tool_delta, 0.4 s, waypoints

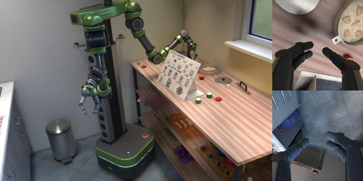R -333 748 1252, -2 87 -50, 80 31 51, 36, tips 0 -27 145, 12 26 147, -12 26 147. L 438 865 2235, 8 99 -10, 68 -12 -72, 19, tips 0 19 146, 12 -17 146, -12 -18 147. Base. Camera 1762, -4 45 89, 100 9 0

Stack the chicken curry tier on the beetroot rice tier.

R499501499500500500501t500500500i500500500m500500500 L593565536479490552499t500500500i500500500m500500500 B500500500
